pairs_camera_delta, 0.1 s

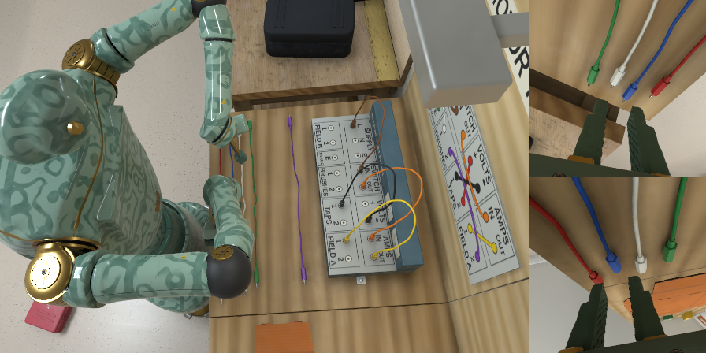R -87 229 1062, 7 92 38, 100 -6 -5, 22. L -92 -134 1160, 8 -11 99, -95 29 11, 21. Base. Camera 1109, -8 -39 -92

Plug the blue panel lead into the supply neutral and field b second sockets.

R: position x=+0 y=+0 z=+0 rotation rx=+0.1 ry=+0.0 rz=+0.0 | L: position x=-19 y=-17 z=+23 rotation rx=+7.5 ry=-3.1 rz=+4.5
